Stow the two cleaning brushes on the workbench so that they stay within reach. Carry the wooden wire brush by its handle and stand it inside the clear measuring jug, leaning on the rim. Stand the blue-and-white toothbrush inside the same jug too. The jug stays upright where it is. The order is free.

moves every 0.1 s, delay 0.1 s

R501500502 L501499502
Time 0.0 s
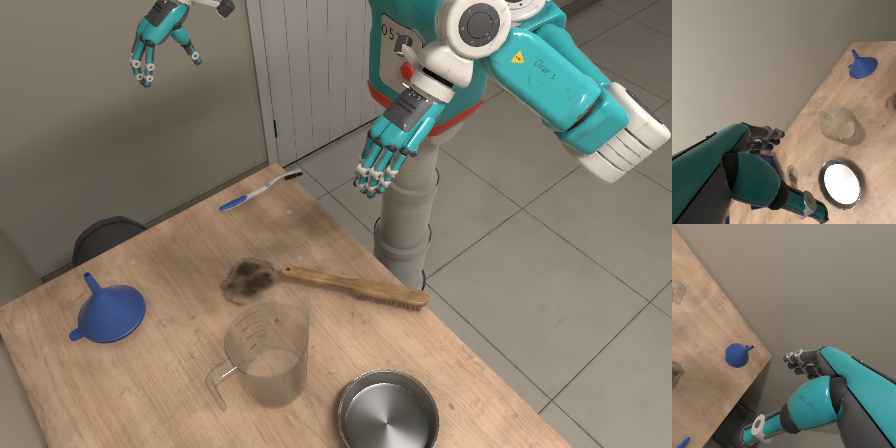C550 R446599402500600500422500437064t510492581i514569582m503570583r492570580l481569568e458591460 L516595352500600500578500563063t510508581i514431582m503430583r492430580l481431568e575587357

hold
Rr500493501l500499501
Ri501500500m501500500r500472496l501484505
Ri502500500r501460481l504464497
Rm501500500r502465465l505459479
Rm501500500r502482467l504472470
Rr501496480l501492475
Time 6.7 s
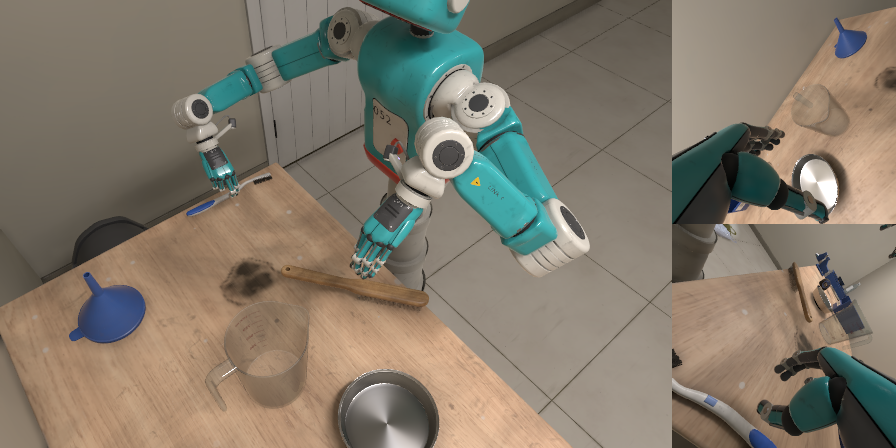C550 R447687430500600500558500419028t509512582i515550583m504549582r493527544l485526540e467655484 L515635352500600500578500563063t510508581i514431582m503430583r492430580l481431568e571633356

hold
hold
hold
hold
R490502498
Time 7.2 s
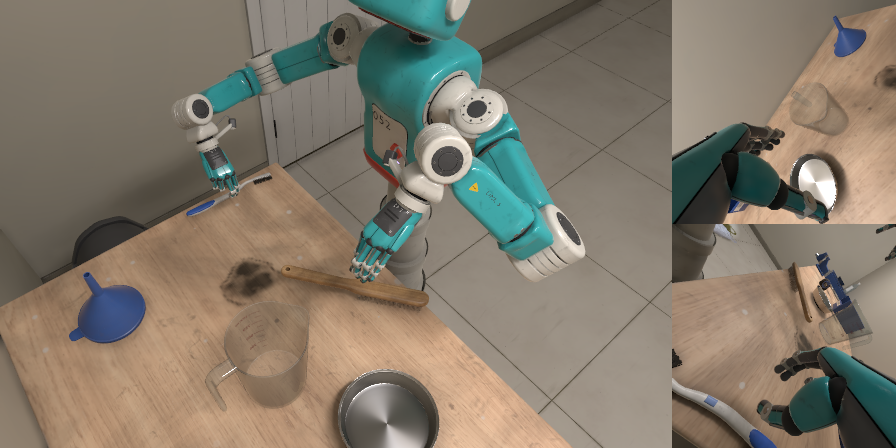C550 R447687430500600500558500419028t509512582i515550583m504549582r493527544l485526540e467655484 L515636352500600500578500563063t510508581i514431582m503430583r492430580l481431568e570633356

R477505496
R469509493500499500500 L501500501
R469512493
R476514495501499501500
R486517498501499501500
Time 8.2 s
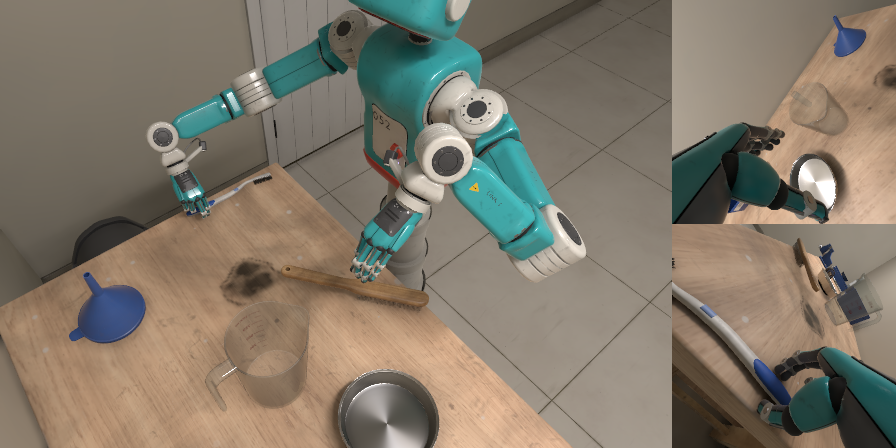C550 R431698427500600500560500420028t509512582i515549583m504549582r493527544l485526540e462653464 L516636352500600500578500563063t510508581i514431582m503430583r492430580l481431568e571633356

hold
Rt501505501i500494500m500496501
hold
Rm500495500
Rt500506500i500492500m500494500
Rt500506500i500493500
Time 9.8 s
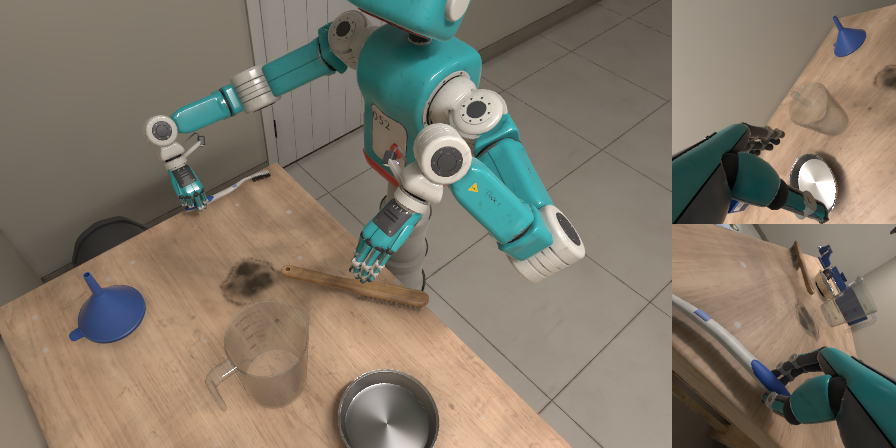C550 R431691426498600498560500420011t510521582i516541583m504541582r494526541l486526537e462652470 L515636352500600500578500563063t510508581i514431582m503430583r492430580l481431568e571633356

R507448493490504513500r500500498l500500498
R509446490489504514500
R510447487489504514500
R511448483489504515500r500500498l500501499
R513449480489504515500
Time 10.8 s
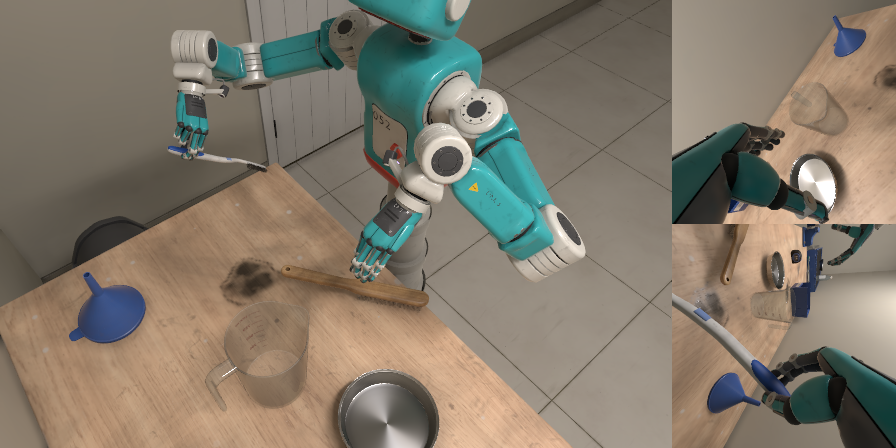C550 R441639406448579466549495413011t510520582i516541583m504541582r494526538l486527534e458644470 L515636352500600500578500563063t510508581i514431582m503430583r492430580l481431568e570633356

R520465462489504515500
R521469460488504515500
R522472458488504515500
R523476456489503514500
R523481454489503514500
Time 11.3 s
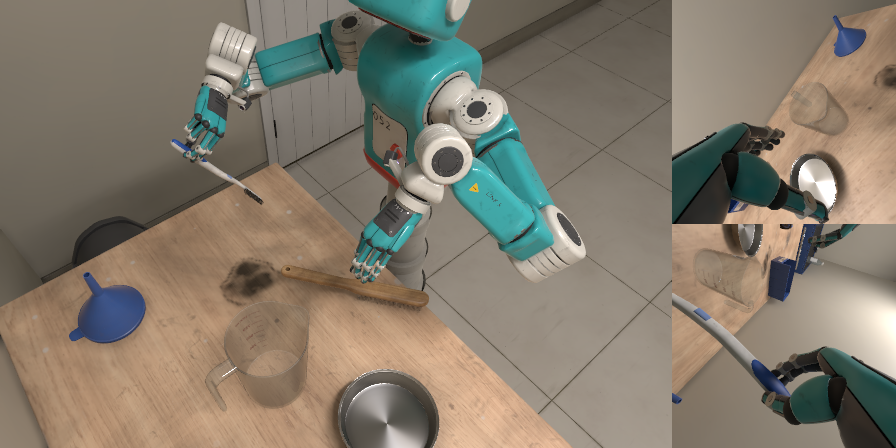C550 R451621384427554457544489411011t510520582i516541583m504541582r494526538l486527534e460638450 L515636352500600500578500563063t510508581i514431582m503430583r492430580l481431568e571633356

R523486453489504514500
R524491452489504514500
R524495452489503514500
R523500453490503513500
R521503457491503512500e525492472
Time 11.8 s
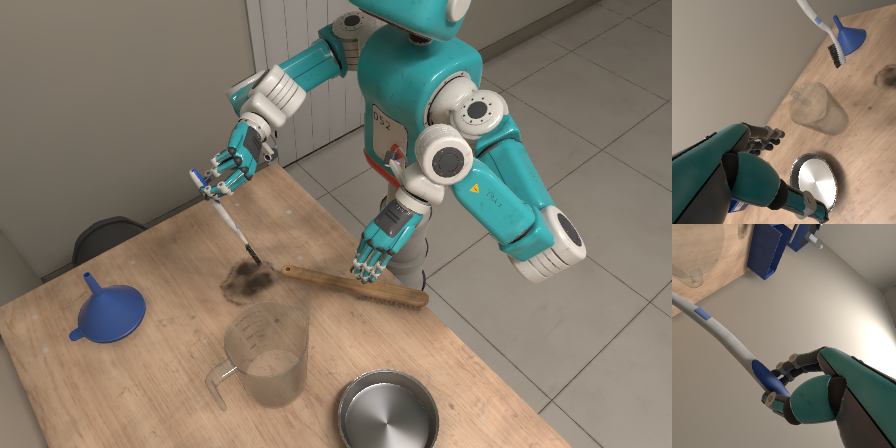C550 R463615358415525455542482411011t510520582i516541583m504541582r494526538l486527534e471636430 L516636352500600500578500563063t510508581i514431582m503430583r492430580l481431568e570633356

R518505463493503510500e523488477
R511505475495502507500e517489484
R505503490
hold
Rt503518493i497488496m500493498r500501500l500501499
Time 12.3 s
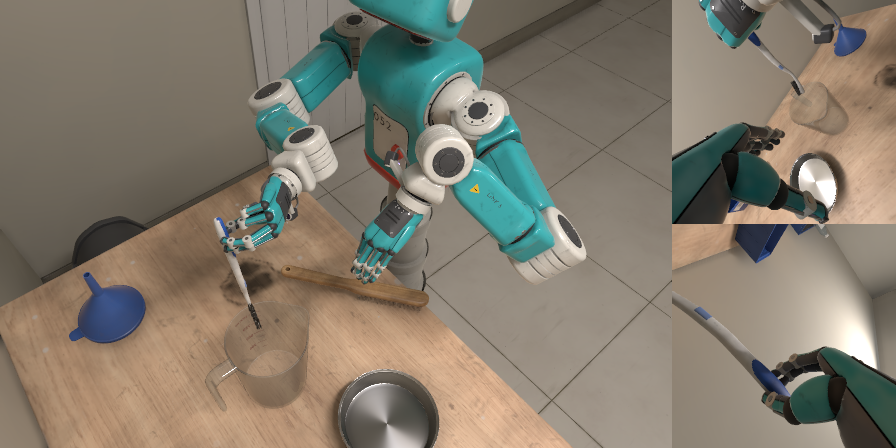C550 R470616343411510456541479411011t510520582i516541583m504541582r494526538l486527534e478632423 L516636352500600500578500563063t510508581i514431582m503430583r492430580l481431568e570633356

hold
hold
hold
hold
R500499504
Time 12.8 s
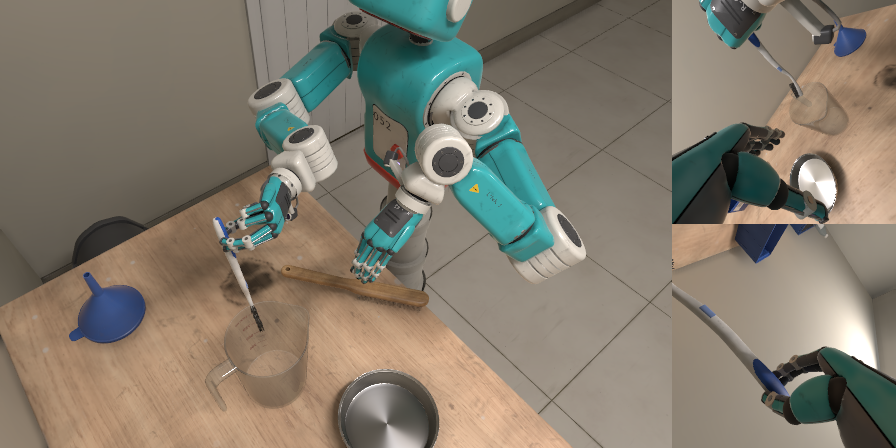C550 R470617343411510456541479411011t510520582i515541584m504541583r494527538l486528533e478632423 L516636352500600500578500563063t510508581i514431582m503430583r492430580l481431568e570633356

hold
hold
hold
R499514502500498500500e497503502
R497530501501497500500e493506506
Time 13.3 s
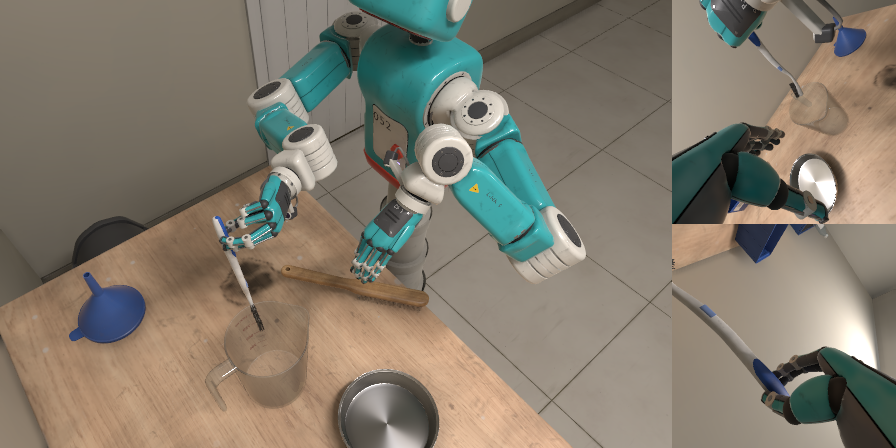C550 R470617344411510456542479411011t510520582i515541584m504541583r494527538l486528533e477633424 L515636352500600500578500563063t510508581i514431582m503430583r492430580l481431568e570633356

R495542500501496499500e492507508
R495547500501495499500e494508506
R495549500502495499500e497509505
R494548500502495499500t501518493i499489495m500493496r500501499e500512503
R495542500502495499500
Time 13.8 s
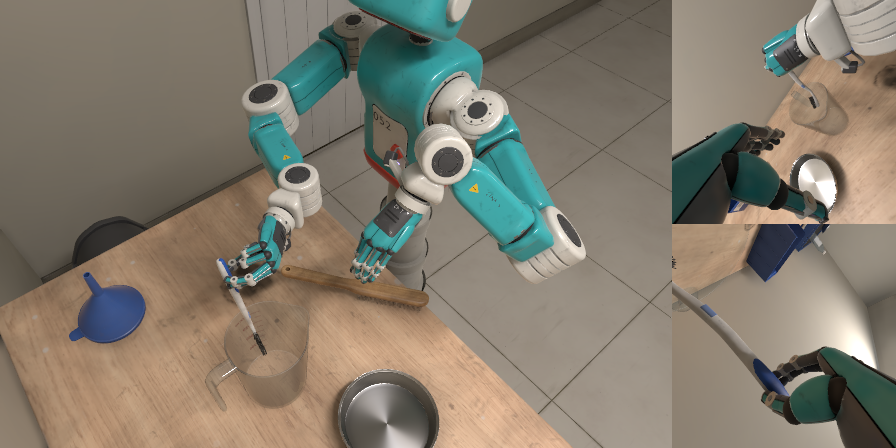C550 R467640342415512449548481415011t510520582i515541584m504541583r494527538l486528533e474637428 L515636352500600500578500563063t510508581i514431582m503430583r492430580l481431568e570633356

R496536500502496499500
R498529500501497499500
R499522501501498500500
R499511502
hold
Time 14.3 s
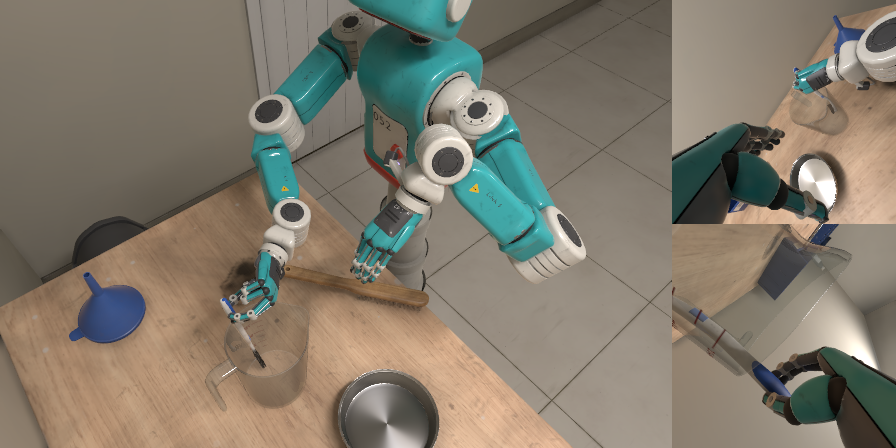C550 R465657341418514445553483417011t509521582i516540583m505541583r494528537l486528533e476645428 L515636352500600500578500563063t510508581i514431582m503430583r492430580l481431568e570633356

hold
hold
Rt504518493i498490497m499492497
hold
hold
hold
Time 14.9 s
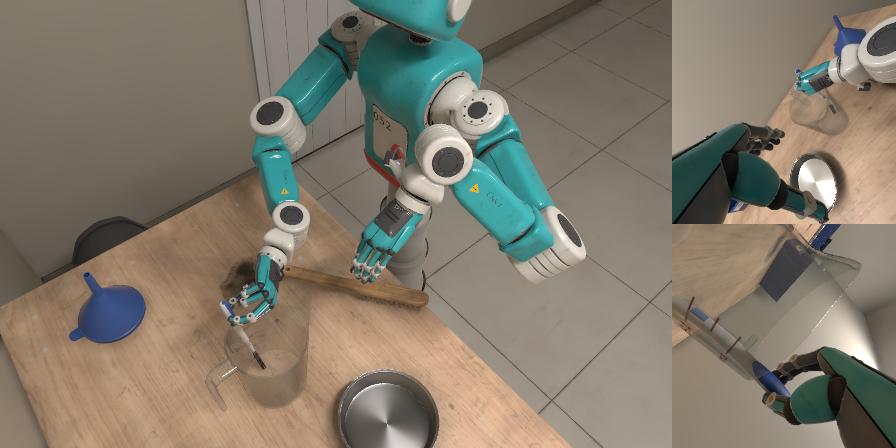C550 R465657341418514445553483417011t509521582i515541583m505541583r494528537l486528533e476645428 L515636352500600500578500563063t510508581i514431582m503430583r492430580l481431568e570633356

Rt502509497i499494498m500496498
Rt499500500i501500500m500499500
Rt500498500i500502500m500502500
Rt500496500i500505500m500505500
Rt501491499i500510499m500510499r500500501l500500501
Rm500508500r500499504l500499503
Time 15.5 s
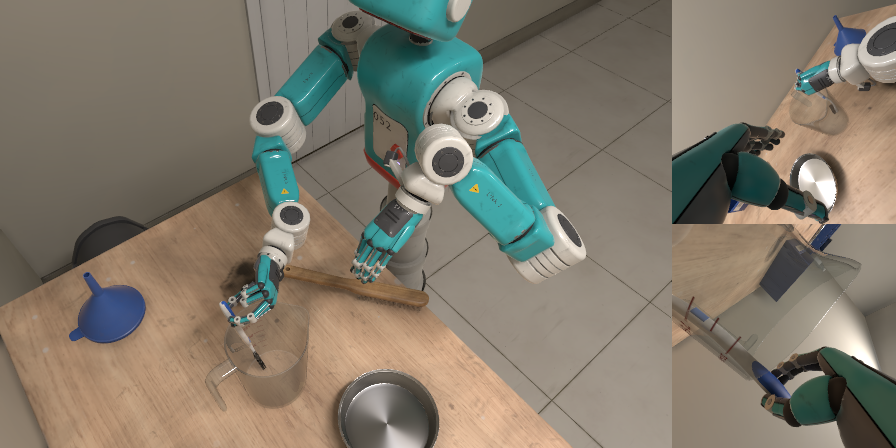C550 R465657341418514445553483417017t509517582i515544583m505545583r494528537l486528533e476645428 L515636352500600500578500563063t510508581i514431582m503430583r492430580l481431568e570633356

Rt501495500i500505500m500504500r500499503
Ri500501500l500499504
Rr500499504
Rt500501500l501499503
hold
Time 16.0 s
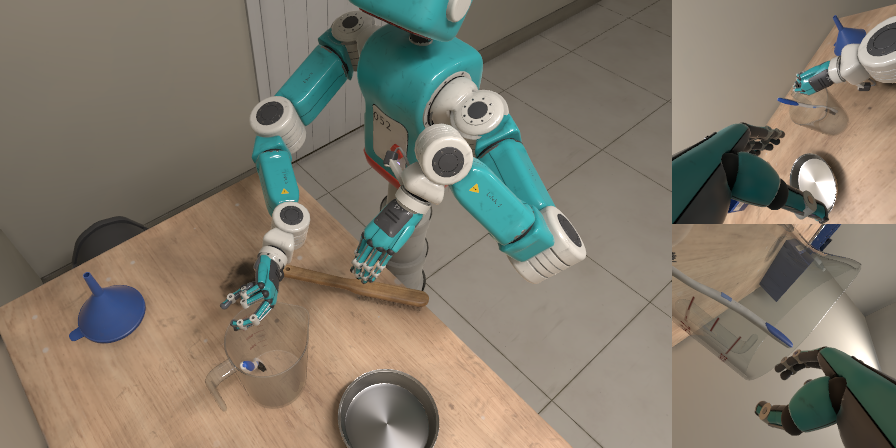C550 R465657341418514445553483417030t510511582i516550583m505550583r494527542l485526538e476645428 L515636352500600500578500563063t510508581i514431582m503430583r492430580l481431568e570633356

Rm499500500
hold
hold
R508488508
R516478514499500499500
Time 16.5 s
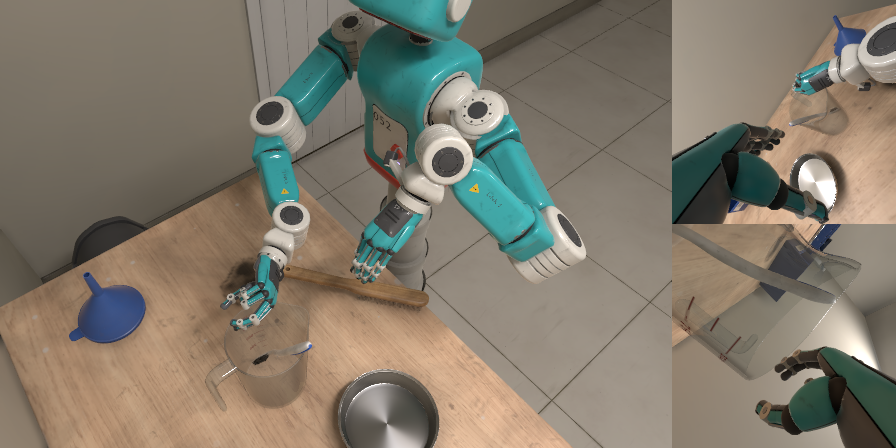C550 R465657342418514445553483417029t510511582i516550583m504550583r494526544l486526539e475644429 L515636352500600500578500563063t510508581i514431582m503430583r492430580l481431568e570633356

R520476517501501495500
R519481516503502489500
R517488515504502485500e495488501
R514493514504503483500
R513497514505503482500
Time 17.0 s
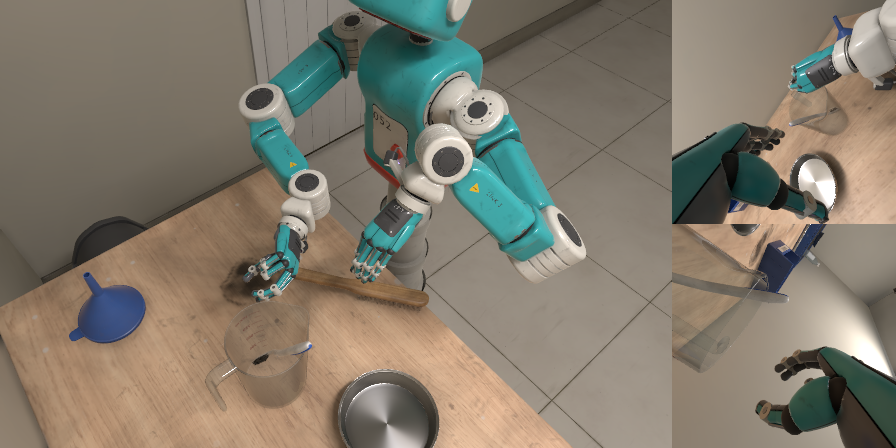C550 R475648349420530448547478415029t510511582i516550583m504550583r494526544l486526539e471639431 L515636352500600500578500563063t510508581i514431582m503430583r492430580l481431568e571633356

R512498514505503481500
R512500515505503481500
R512502516505504481500
R511503516505504481500
R510504516505503481500
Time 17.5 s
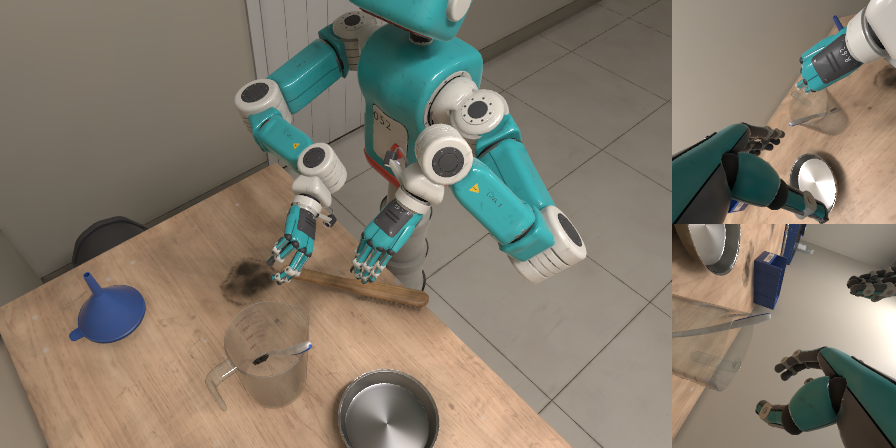C550 R481649356433560457533472410029t510511582i516550583m504550583r494526544l486526539e470639433 L515636352500600500578500563063t510508581i514431582m503430583r492430580l481431568e570633356

R510506517505503481500
R510508517505503482500
R509509517505504482500
R508510516505504481500
R508512516505503481500e497508508
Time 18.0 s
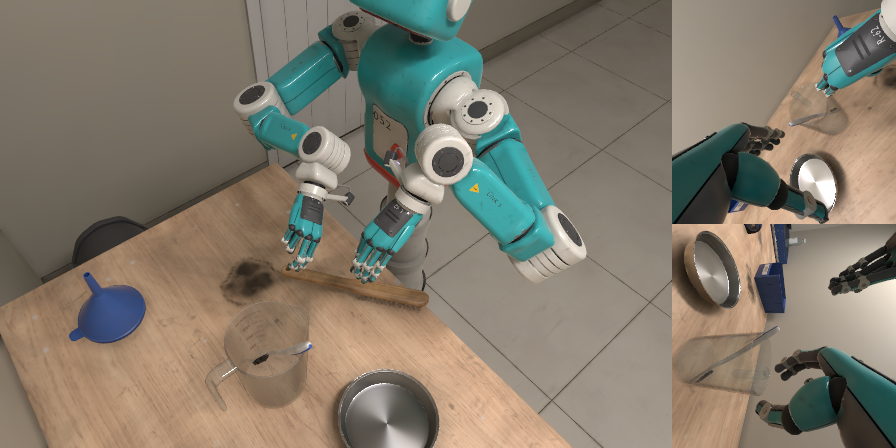C550 R487654364456583467518472406029t510511582i516550583m504550583r494526544l486526539e469643436 L515636352500600500578500563063t510508581i514431582m503430583r492430580l481431568e570633356

R507513516505503481500
R507513516504504481500
R507515515505504481500
R506516514505503482500
R505518514505503482500
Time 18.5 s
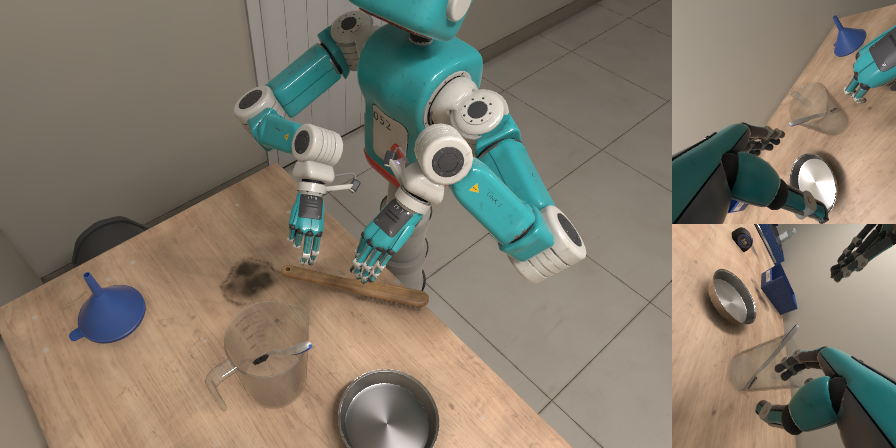C550 R491662372485596478503478403029t510511582i516550583m504550583r494526544l486526539e468650441 L515636352500600500578500563063t510508581i514431582m503430583r492430580l481431568e570633356

R505519513505503481500
R504520512505503481500
R503520510505504481500
R503521509505504482500
R503522508505503482500
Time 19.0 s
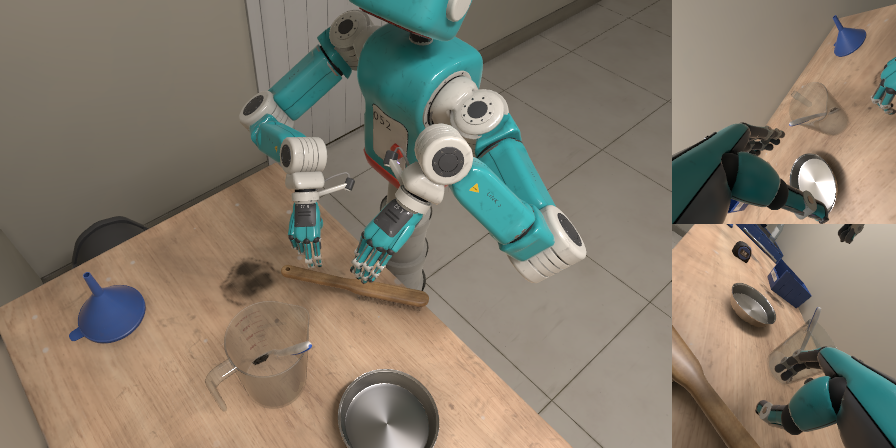C550 R494672378518598487491488401029t510511582i516550583m504550583r494526544l486526539e469658448 L515636352500600500578500563063t510508581i514431582m503430583r492430580l481431568e570633356

R502521507504503482500
R501513505502502489500
R500505503501501496500
hold
hold
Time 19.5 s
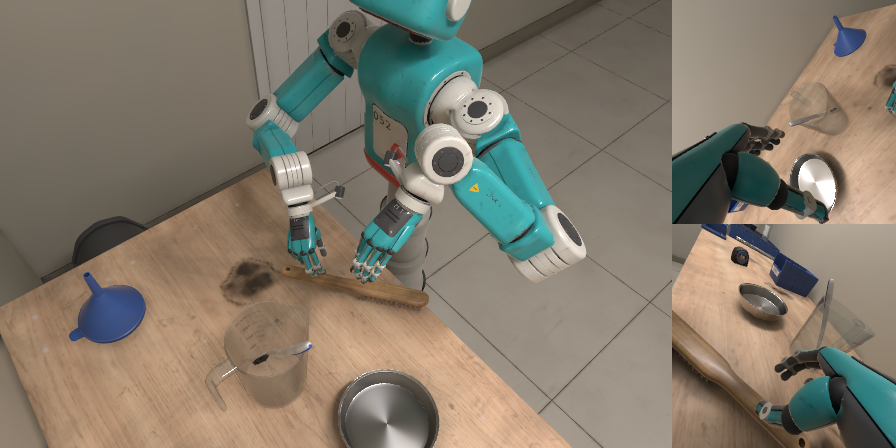C550 R495680380537593491486496401029t510511582i516550583m504550583r494526544l486526539e471661451 L515636352500600500578500563063t510508581i514431582m503430583r492430580l481431568e571633356

hold
hold
hold
R501500501
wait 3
Rt500499500i500501500
Rt500495501i500506501m500503501r500500503l500500501
Rt500489501i499513501m500510501r499501517l500499509
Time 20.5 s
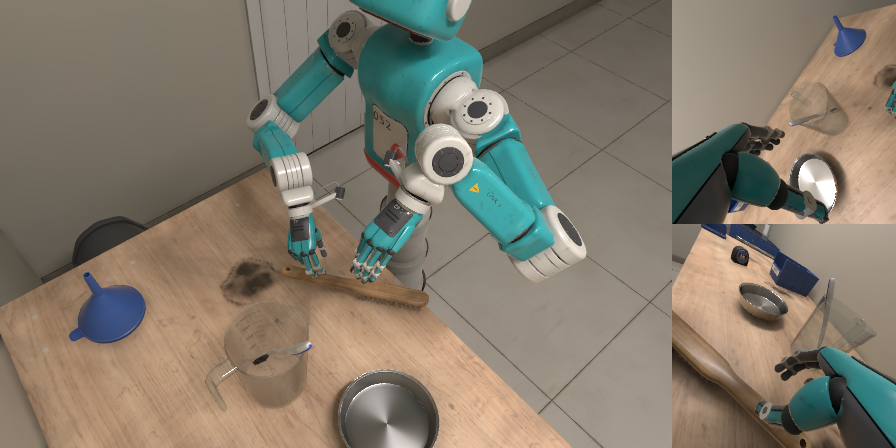C550 R495680379537593491486496401031t510510582i516552583m504551583r494526544l486526539e471661451 L515636352500600500578500563063t510508581i514431582m503430583r492430580l481431568e571633356

Rt500484499i498516499m499516500r498517533l499506525
Rt500485498i498513498m499516499r497538533l496527531
Rm499511499r499539521l494541521
Rt500495499l496535506
Rr501513499l499520497
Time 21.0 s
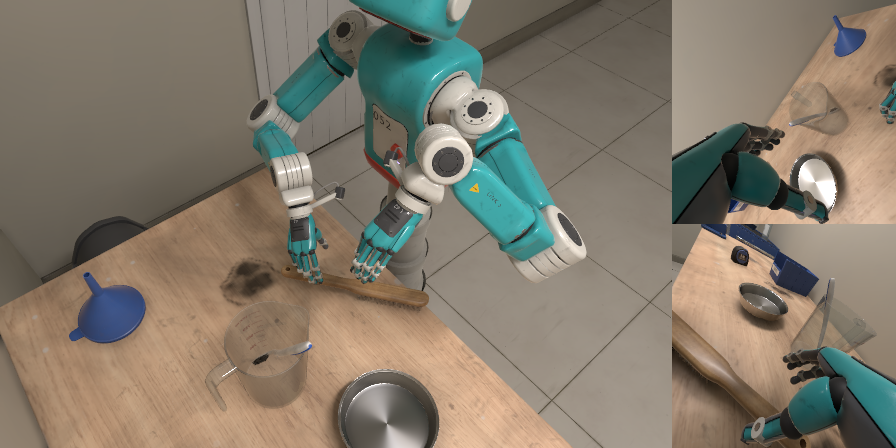C550 R495680379537593491486496401064t510493581i514569582m503569583r492563581l481560571e471661451 L515636352500600500578500563063t510508581i514431582m503430583r492430580l481431568e571633356

Rr500507499l500508496
R500507502t500515501i500486501m500488500r500491499l500492502
R501520502500499500500l500491503
R501529502m500489500l500495502
R501531502t500504500i500497500r500496500l500499500
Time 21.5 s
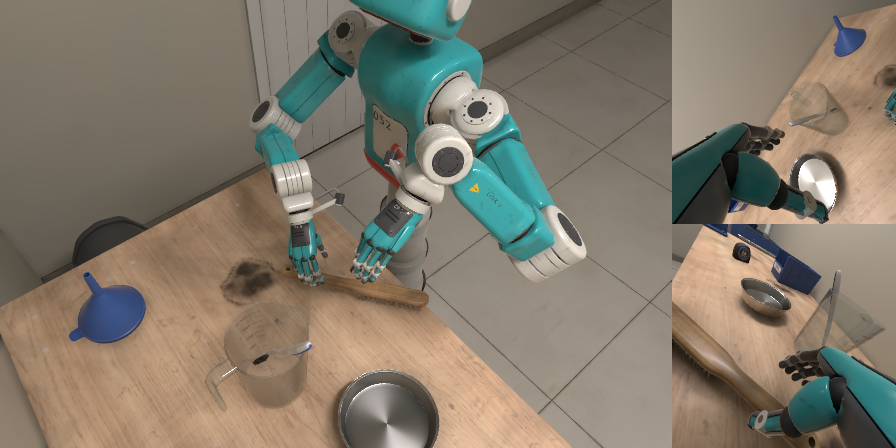C550 R495687380537593491487496401042t510506582i514556583m503559583r492557580l482556573e472664452 L515636352500600500578500563063t510508581i514431582m503430583r492430580l481431568e571633356

R501528502t500506500i500498500m500498500r500498500
R501522503t500501500i500499500m500497500l500499500
R500514503m500498500l500499500
R500506502t500498500l500502499
Rl499503499
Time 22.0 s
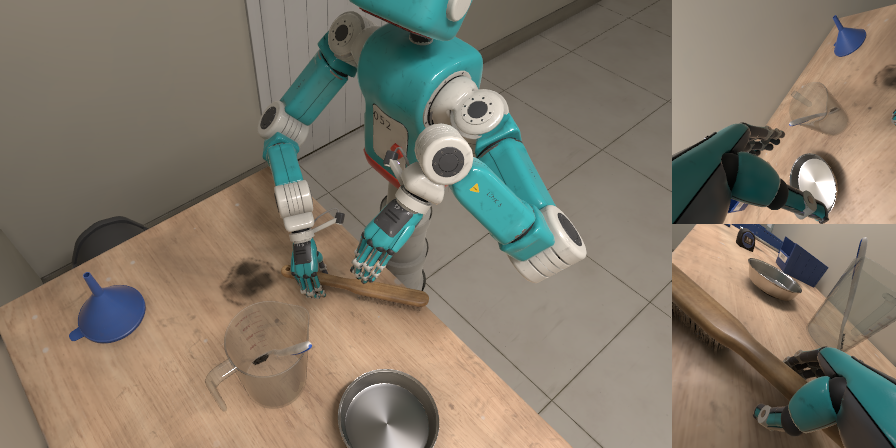C550 R495697380537593491487496401037t510508582i514555583m503555583r492556580l483553574e475667454 L515636352500600500578500563063t510508581i514431582m503430583r492430580l481431568e570633356

hold
Rl499503499
Rt500505500i500495500m500495500r500495500l499501499
Rl500501499
Rm500495500r500495500l500501499
Rt500504500i500494500m500494500r500495500l500501499
Rt500505500i500494500m500494500r500495500l499502499
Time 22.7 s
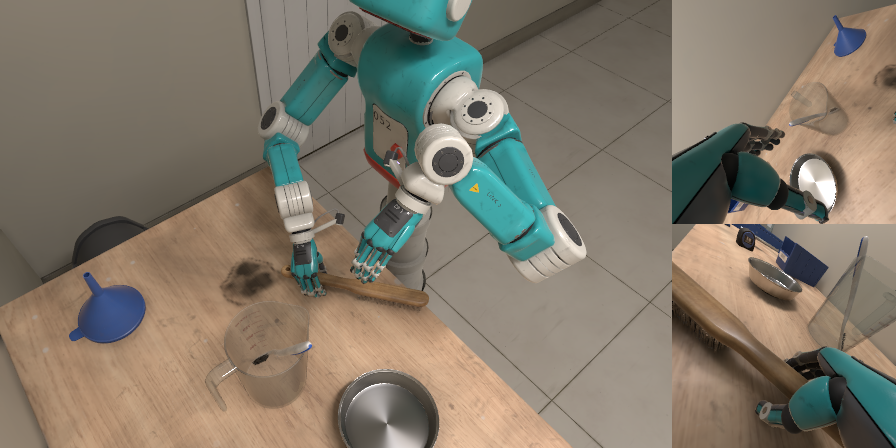C550 R495697380537593491487496401028t510512582i514549583m503549583r492550580l483552574e475667454 L515636352500600500578500563063t510508581i514431582m503430583r492430580l481431568e570633356

Ri500494500m500494500r500495500l499502498
Rt500505500i500493500m500494500r500495500l499507498
Rt500505500i500494500m500494500r500495500
Rt500505500i500493500m500494500r500495500
Rt500505500i500493500m500494500r500495500
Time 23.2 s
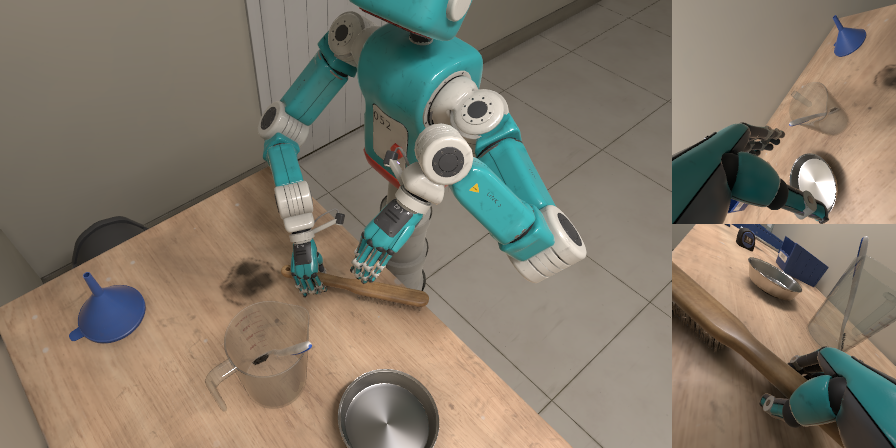C550 R495697380537593491487496401011t510519582i514539583m503540583r492542580l482559572e475667454 L515636352500600500578500563063t510508581i514431582m503430583r492430580l481431568e570633356

Rt500505500i500493500m500494500r500495500
Rt500501499i500497499m500494499r500495500
Rt501513496i499490496m500497498r500491500l500498501
Rt504532482i498480490m500493495l500497501
Rt508540464i498473482m501490492l500496501
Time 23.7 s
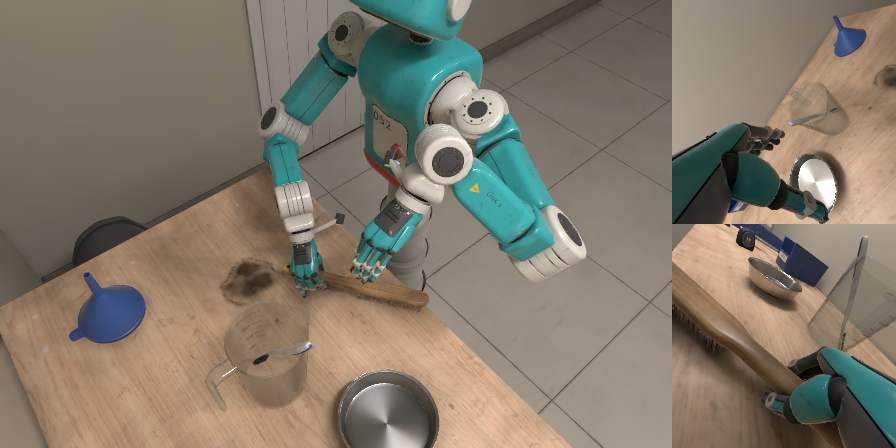C550 R495697380537593491487496401000t510525581i513535583m503532581r492532581l482558572e475667454 L515636352500600500578500563063t510508581i514431582m503430583r492430580l481431568e570633356

Rt509537463i498471479m501490493
R500498502t507529472i497471476m501493495r500498500l500498500
R500490502t507523480i497474478r502493496
R500480502499499501500t505513491i498481484m500497499
R501470501497498504500t505514490i498483487r502494496l500499500
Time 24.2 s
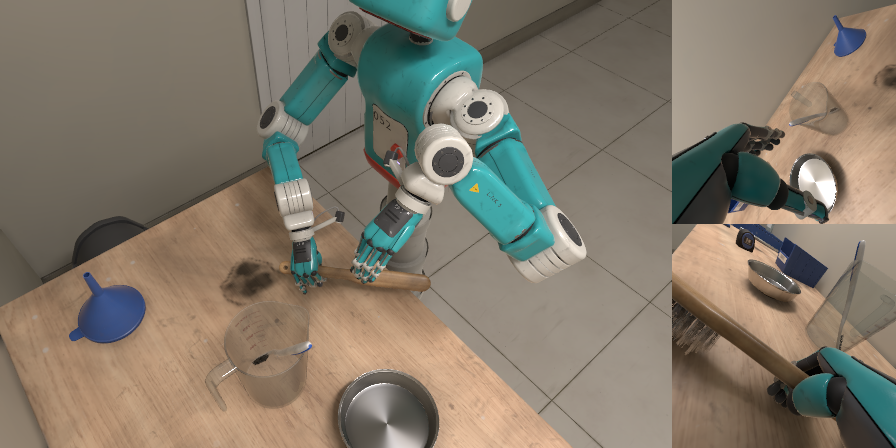C550 R495693380536593491487496401000t510542572i513524577m504524575r493525578l482554573e474666454 L515636352500600500578500563063t510508581i514431582m503430583r492430580l481431568e570633356

R501462501495496507500t505515488r501498499e488485494
R500457500493494511500i498480484m500499500
R499456500492492513500i497478481r500499500
R499456499491492514500t505515488m500498499r501498499
R499457498491492514500t505515489i497477480r501497498
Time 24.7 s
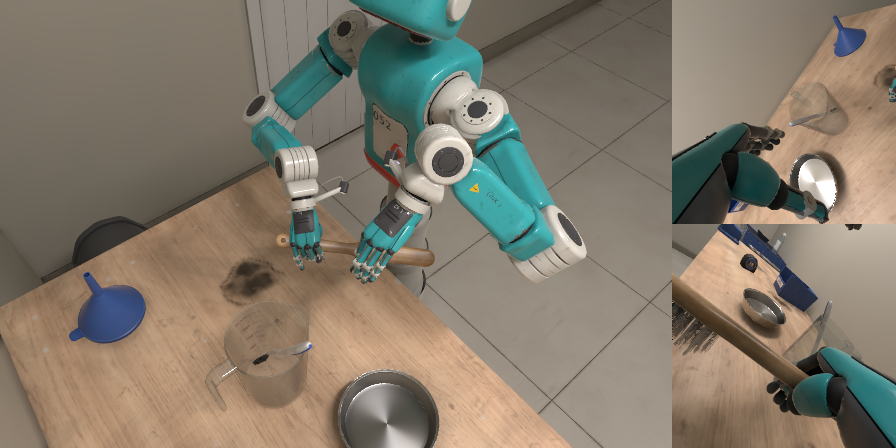C550 R494672379518597482500482402000t510542572i513526579m504523576r494522576l481553573e468657451 L515636352500600500578500563063t510508581i514431582m503430583r492430580l481431568e571633356

R498457497491492514500t505515490
R498459497491492514500
R497460496491492514500t506516488i497477479
R497460495491492514500r501498499
R496462495491492514500
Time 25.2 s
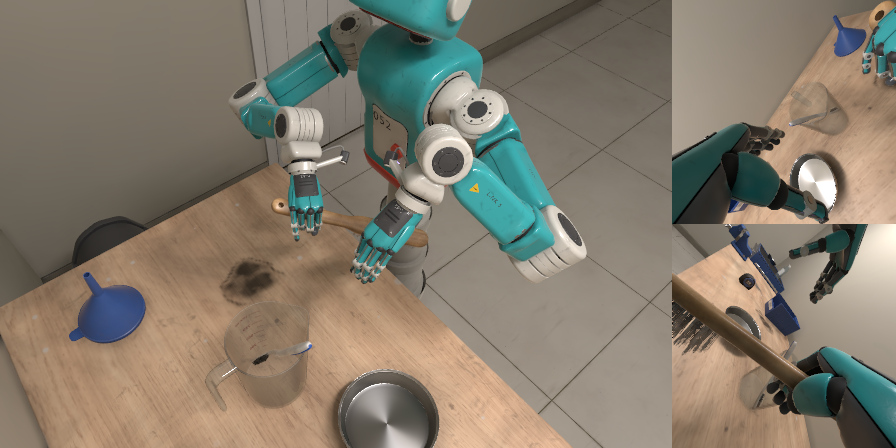C550 R492651376496594467521469407000t510541573i513526579m504523576r494521575l481553573e464646445 L515636352500600500578500563063t510508581i514431582m503430583r492430580l481431568e571633356

R495463494490492514500t506516487i497478480r501497498
R494465494490492514500
R494466493491492514500
R494468492491492514500i497478481r501497497
R493469492491492514500
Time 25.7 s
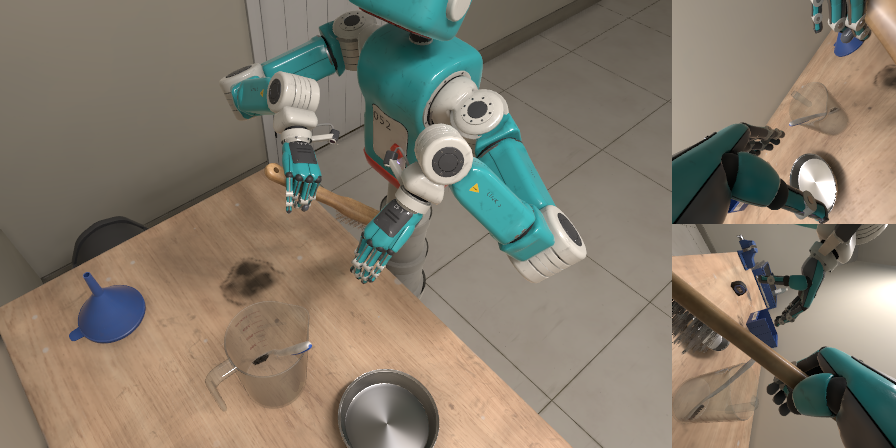C550 R489632371479584450544462418000t510542573i513526579m504523576r495519574l481553573e463635442 L515636352500600500578500563063t510508581i514431582m503430583r492430580l481431568e571633356

R493471491491492514500
R492473490491492514500i497476478r500499499
R491476490491493514500
R491478489490493514500
R491480489490492514500
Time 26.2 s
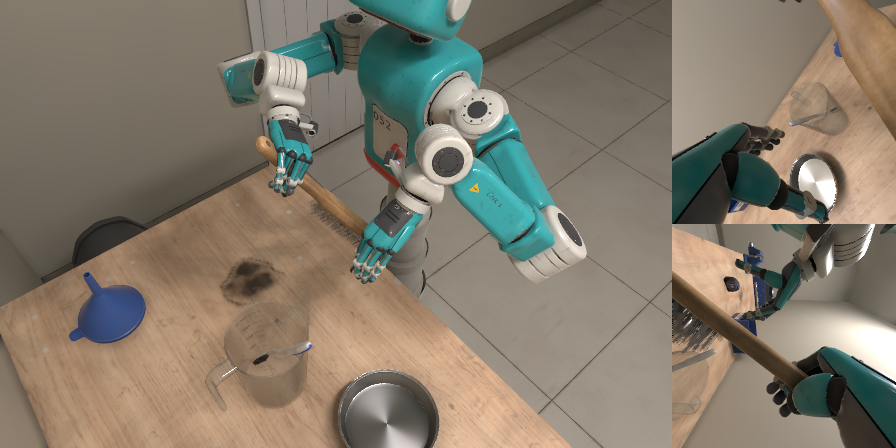C550 R484619364467567433564464432000t510542573i513526579m504523576r495518573l481553573e463628440 L515636352500600500578500563063t510508581i514431582m503430583r492430580l481431568e571633356

R490482488491492514500
R489485487491492514500
R489488487491492514500
R489491487491492514500
R488493486491492514500
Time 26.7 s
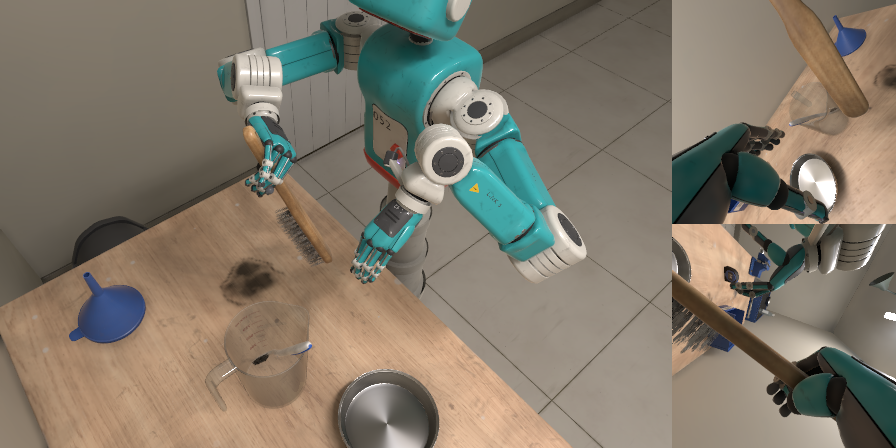C550 R478611356464546419581473448000t510542573i513525579m504523576r495519573l481553573e465625437 L515636352500600500578500563063t510508581i514431582m503430583r492430580l481431568e571633356

R488496485491492515500
R487499484490493515500
R486503484490493515500
R487505485491493514500
R493504492495495509500
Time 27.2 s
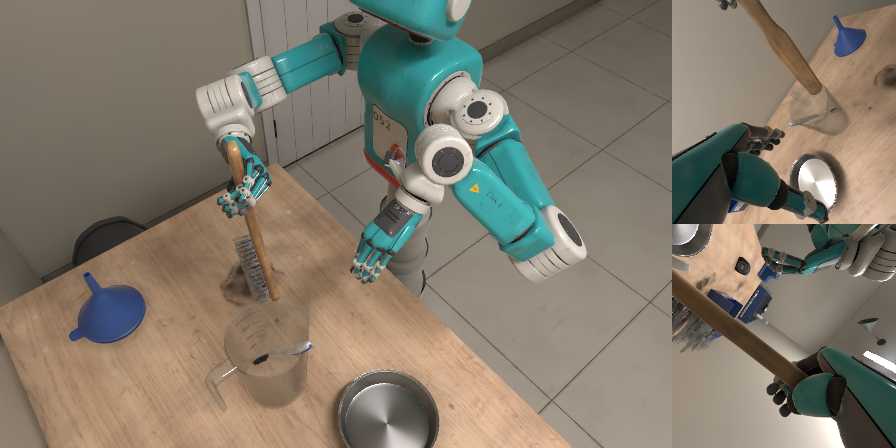C550 R471611346467522408592488464000t510542573i513525578m504523576r495519573l481553573e470627430 L515636352500600500578500563063t510508581i514431582m503430583r492430580l481431568e571633356

R499501499
hold
hold
hold
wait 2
R502499504
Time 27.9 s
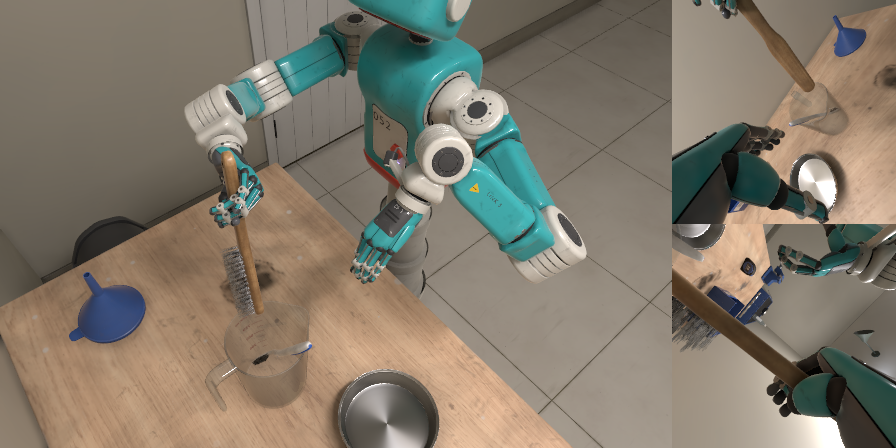C550 R470611344468520407593490466000t510542573i513524578m504523576r495519573l481553573e471627429 L515636352500600500578500563063t510508581i514431582m503430583r492430580l481431568e571633356

hold
hold
hold
R503516502494499499500
R505532501488497498500
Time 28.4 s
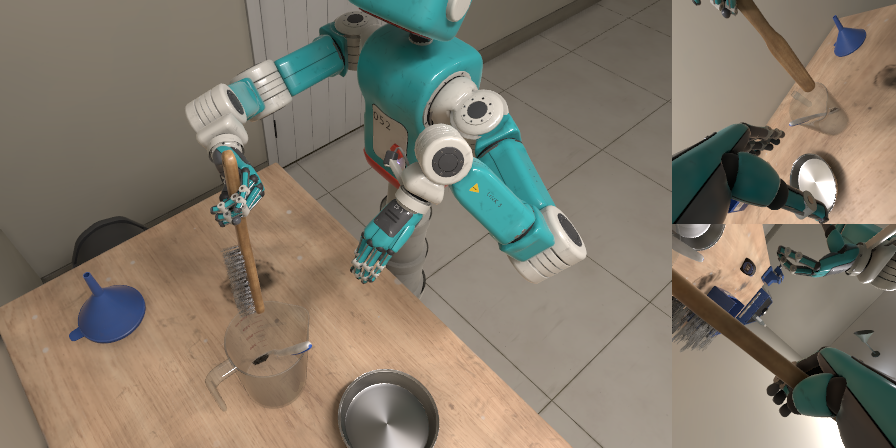C550 R471613345469517407594489467000t510542573i513524578m504523576r495519573l481553573e470630430 L516636352500600500578500563063t510508581i514431582m503430583r492430580l481431568e571633356

R505542501485496498500
R505546500486496499500e513542501
R503549500491497500500e513532501
R501548500e511521501
R500543501499500500500e509514500
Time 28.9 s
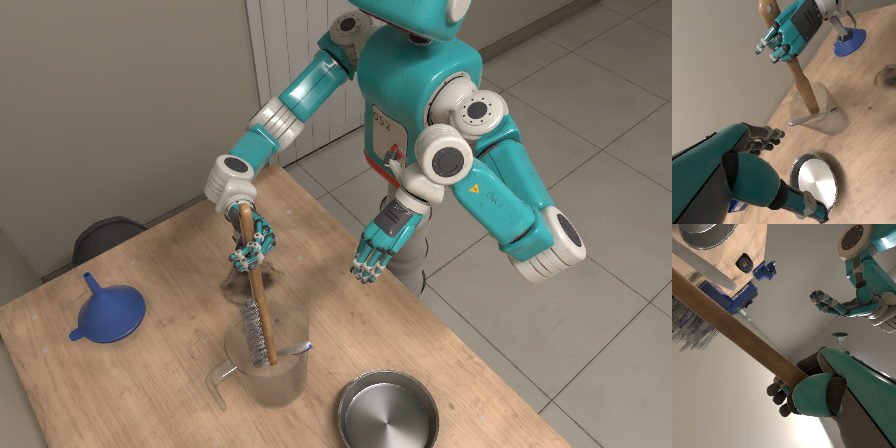C550 R472638343475500403595481475000t510542573i513524578m504523576r495519573l481553573e475649432 L516636352500600500578500563063t510508581i514431582m503430583r492430580l481431568e570633356

R500538501i497479481r500499499e509509498
R500530501e508505496
R500521502e507502495
R500511503i497477478r500500499e504500496
R501503503
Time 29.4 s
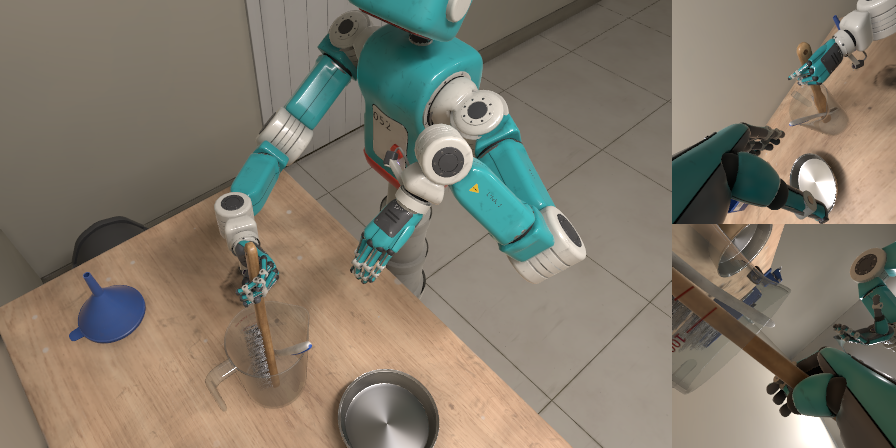C550 R472652343474500403595481475000t510542573i513526579m504523576r495519573l481553573e478653431 L515636352500600500578500563063t510508581i514431582m503430583r492430580l481431568e570633356

hold
hold
hold
Rt503508495i498487491m500499499
Rt501500500i500500501m500499500
Rt500498500i500502500m500502500r499502500l500501500
